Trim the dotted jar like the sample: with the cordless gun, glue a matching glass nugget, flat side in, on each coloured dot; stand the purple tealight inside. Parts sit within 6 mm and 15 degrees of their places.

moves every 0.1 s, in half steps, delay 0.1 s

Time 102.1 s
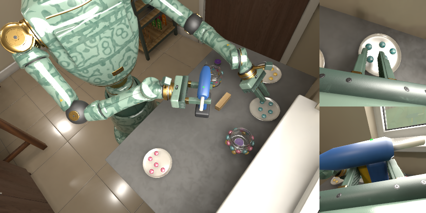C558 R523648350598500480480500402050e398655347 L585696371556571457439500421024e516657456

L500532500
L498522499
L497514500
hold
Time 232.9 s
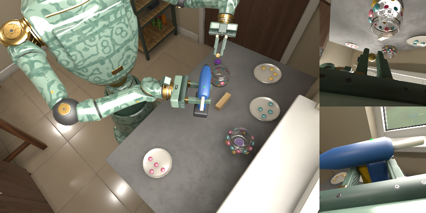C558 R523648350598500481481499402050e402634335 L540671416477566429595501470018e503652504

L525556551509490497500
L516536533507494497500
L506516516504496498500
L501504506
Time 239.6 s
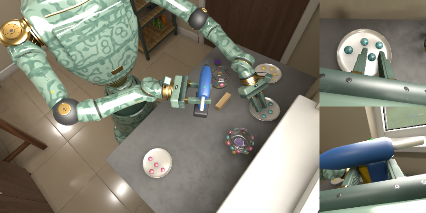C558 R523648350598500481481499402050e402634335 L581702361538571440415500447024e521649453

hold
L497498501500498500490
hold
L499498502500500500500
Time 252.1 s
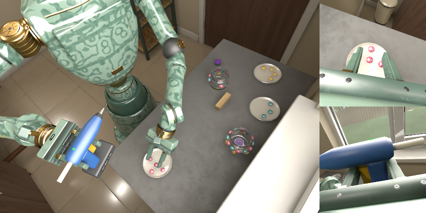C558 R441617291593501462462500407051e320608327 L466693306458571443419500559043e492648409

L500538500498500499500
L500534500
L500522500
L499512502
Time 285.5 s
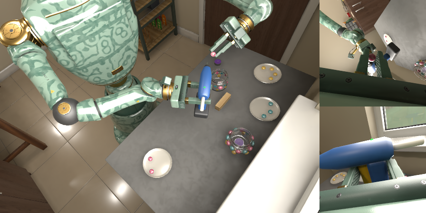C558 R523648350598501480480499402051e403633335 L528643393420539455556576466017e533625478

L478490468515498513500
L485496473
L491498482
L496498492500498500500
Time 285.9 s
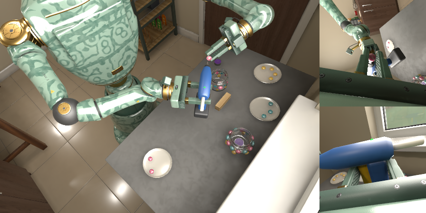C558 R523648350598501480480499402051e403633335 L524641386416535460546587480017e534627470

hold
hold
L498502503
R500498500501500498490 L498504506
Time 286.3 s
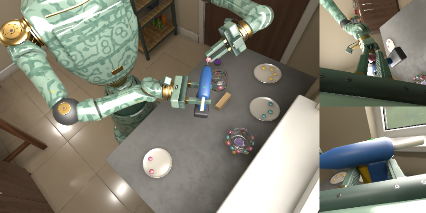C558 R523648350598501481481499402051e403633335 L524641385416535459546587480017e534627470

R499498502501500498490
R499498502500500500490
hold
hold
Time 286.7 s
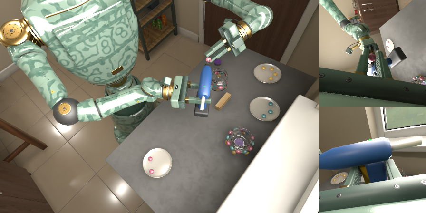C558 R523648350598500481481500402045e403634335 L524641385416535459546587480017e534628470

hold
R499496502500500500510 L503498507
R499496502500500500504 L507502515497502498500
L518512527482502490500
L527526535466502482500
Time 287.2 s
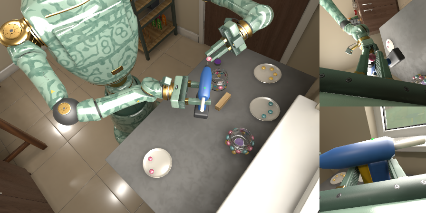C558 R523648350598500480480499402050e403633335 L524642387416535459546586479017e534627471

L539542539448502469500
L549556538435504458500
L554564537428504446500
L556568536426504437500
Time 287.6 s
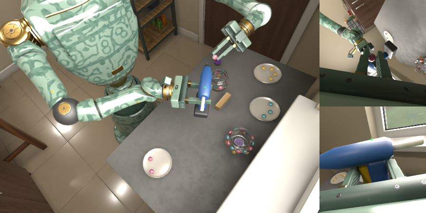C558 R523648350598500480480499402050e403633335 L533650394422536448561562451017e532627481

L557572537431504431500
L559572538437506425500e480516537
L558572540446508419500
L556572538453508417500
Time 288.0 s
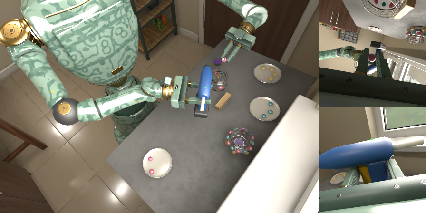C558 R523648350598500480480499402050e403633335 L545665402439539431574496432017e528630489

L553566536462510418500
L548558533472510425500
L535544524484508443500
L521528515490506464500
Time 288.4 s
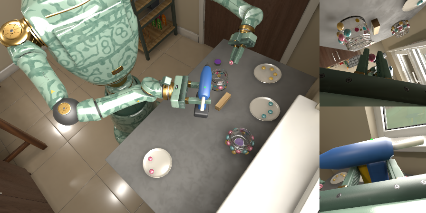C558 R523648350598500480480499402050e403634335 L557679409459547422549439437017e525632495

L510512507495502482500
hold
hold
hold
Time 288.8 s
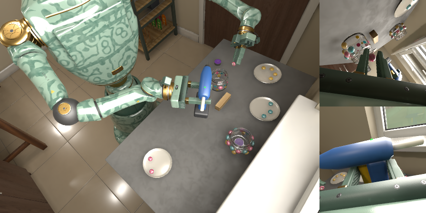C558 R523648350598500480480499402050e403634335 L560683411465550421536429439017e524633496

L496510499
L492524497
L486542495
L483552493
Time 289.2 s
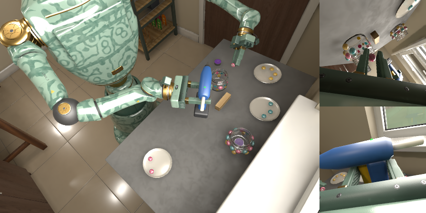C558 R523648350598500480480499402050e403634335 L559686411465550421536429439017e524635495

L478548490
L476536486
L478520490
L482508490
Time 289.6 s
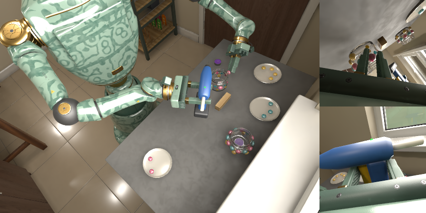C558 R523648350598500480480499402050e403634335 L555696409465550421537429439017e521640493

L487500494
L491498496
L494498498500502500500
L494498498
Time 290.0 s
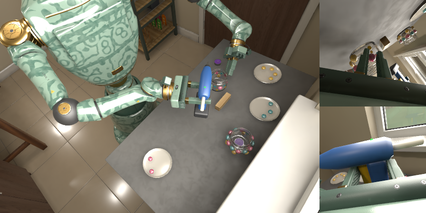C558 R523648350598500480480499402050e403634335 L553697407465550421537429439017e521641494

L494498498
L494498498500500500510
L497498498500500500507
L498498499
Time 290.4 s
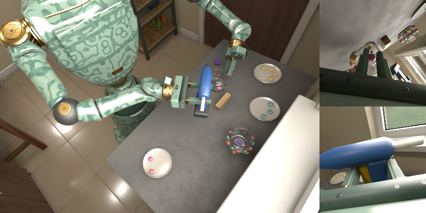C558 R523648350598500480480499402050e403634335 L552697407465550421536429439027e520641494

L497498501
L497498501
hold
L498498499
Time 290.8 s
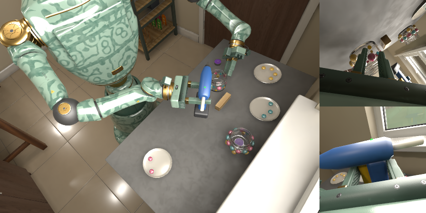C558 R523648350598500480480499402050e403634335 L551697406465550421536430439024e520641494

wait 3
L501498503
L507498505
L513496509
L518492512
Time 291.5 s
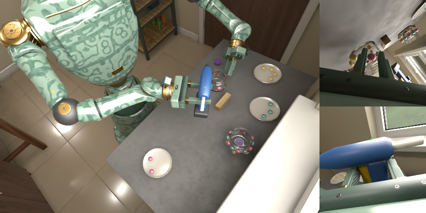C558 R523648350598500480480499402050e403634335 L552696407465550421536429439024e521641494

L520474514501502496500
L521454515502506489500
L514438512506512477500
L505432506508518467500
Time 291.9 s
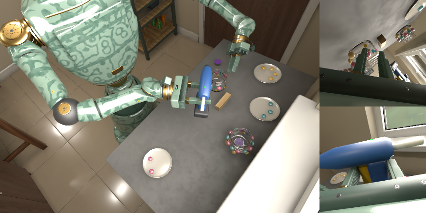C558 R523648350598500480480499402050e403634335 L556691409465552422532429438024e523637495

L491446499514528454500
L481464489518538445540
L471482482522548440540
L466492482525556439540
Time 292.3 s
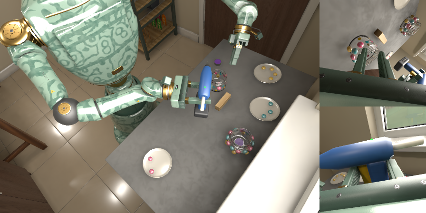C558 R523648350598500480480499402050e403634335 L555680409470570435496431428038e526623499

L464494482528562442536
L465494481532564447500
L465494481534568451500
L468492483535570459500
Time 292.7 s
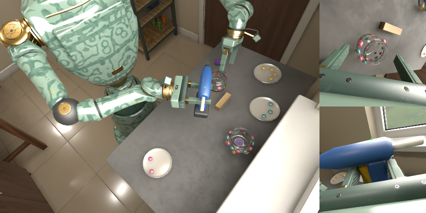C558 R523648350598500480480499402050e403634335 L547679405482591462439459432100e530622492

L471492485535566466500
L474490485533558474500
L480492491526542484500
L486494495517526490500
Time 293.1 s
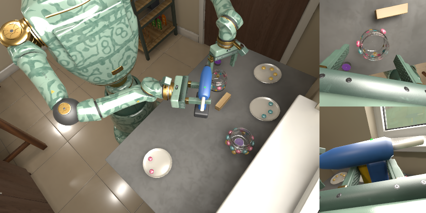C558 R523648350598500480480499402050e403634335 L541678402496600491407494464100e534624478

L494498498508512496500
L497500501503504499500
L499500502
hold
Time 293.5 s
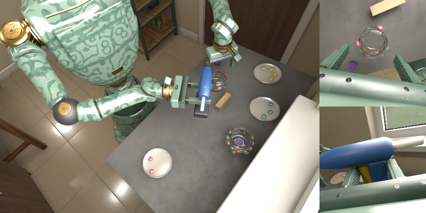C558 R523648350598500480480499402050e403634335 L540678401500600500403500476100e535623473

hold
L500506500
L499516502
L497532501
L497542501
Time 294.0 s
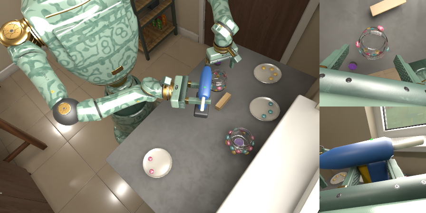C558 R523648350598500480480499402050e403634335 L540679401500600500403500476100e535624473

L499544502
L499540502
L497528501
L497516501
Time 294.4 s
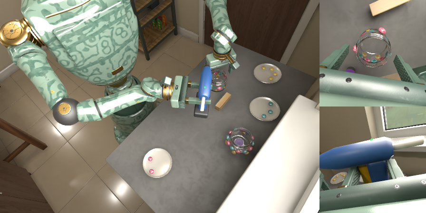C558 R523648350598500480480499402050e403634335 L540688401500600500403500476100e533628473

L500506500
hold
hold
L499498502500500500472
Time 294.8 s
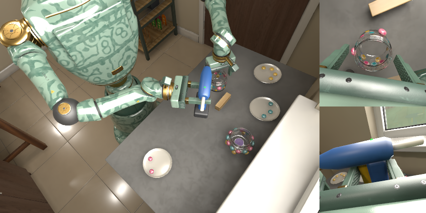C558 R523648350598500480480499402050e403634335 L540691401500600500403500475100e533629473

hold
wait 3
L499498502500500500495
hold
hold
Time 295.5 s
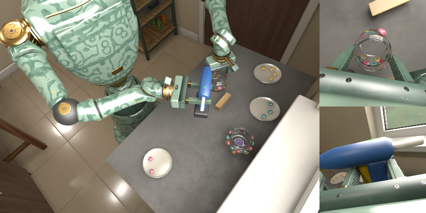C558 R523648350598500480480499402050e403634335 L540691401500600500403500476077e533629473

L499496502500496500500
L499492502500490500500
L499488504500476500500
L502488508500456500500
L505492511500436500500
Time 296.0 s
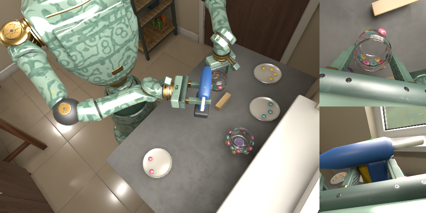C558 R523648350598500480480499402050e403634335 L540690401500600500406500467077e533629473

L505494513500420500500
L504496515500412500500e489516512
L505496513501410498500
L505498513501414498500
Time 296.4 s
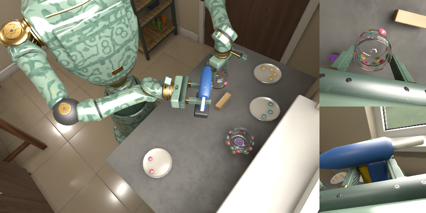C558 R523648350598500480480499402050e403633335 L541689404500600500437500422077e532631476

L505500513500420500500
L504504512500436500500
L502506508502454501500
L501504503500476500500e502498501
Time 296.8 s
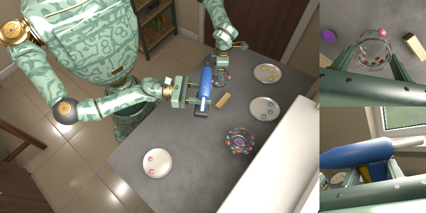C558 R523648350598500480480499402050e403633335 L542690407500600500490500400077e530633478

L499504502500490500500
hold
L499500502500500500523
hold
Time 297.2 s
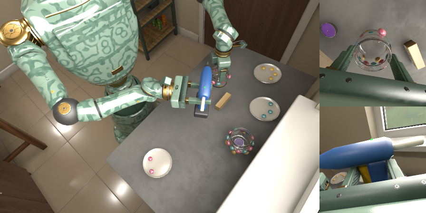C558 R523648350598500480480499402050e403633335 L542691407500600500502500400077e530633478

hold
hold
hold
hold
L497488501
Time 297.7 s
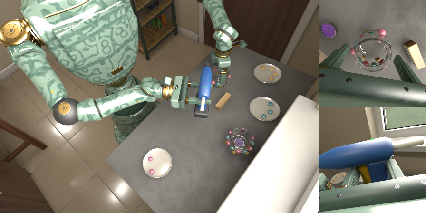C558 R523648350598500480480499402050e403633335 L542691407500600500502500400100e530633478

L501476498
L510462490494506498500
L521456476488516497500
L546464451478530493500
